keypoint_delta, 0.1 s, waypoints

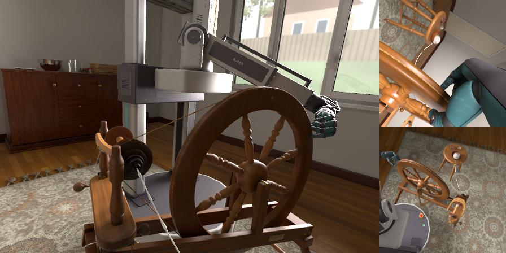R 434 168 719, -94 23 -25, 27 6 -96, 23, tips 15 19 122, 16 76 123, 6 36 87, -9 31 78, -18 32 69. Camera 887, 2 23 97, 100 -7 0

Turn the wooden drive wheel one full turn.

R478459488500506505503507496t500500500i500500500m500500501r500500500l501500502
